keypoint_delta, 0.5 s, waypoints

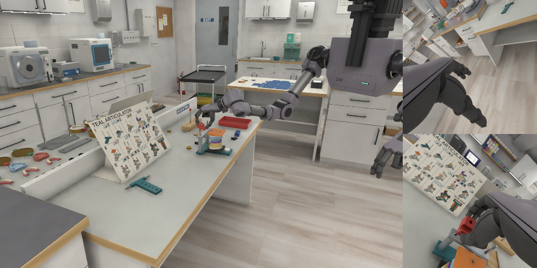R 8 475 1325, -28 95 13, -89 -31 33, 37, tips 15 21 124, 23 73 125, 5 73 125, -12 43 56, -28 40 51. L 613 436 780, 0 100 0, 91 0 42, 96, tips 15 10 124, 26 -103 125, 5 -104 125, -11 -40 66, -27 -37 59. Base. Camera 650, 0 37 93, 100 0 0

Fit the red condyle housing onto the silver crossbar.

R463494513552494481574527472t501517497i499492499m500492498r500499501l500500500 L500500500t500500500i500500500m500500500r500500500l500500500 B500500500
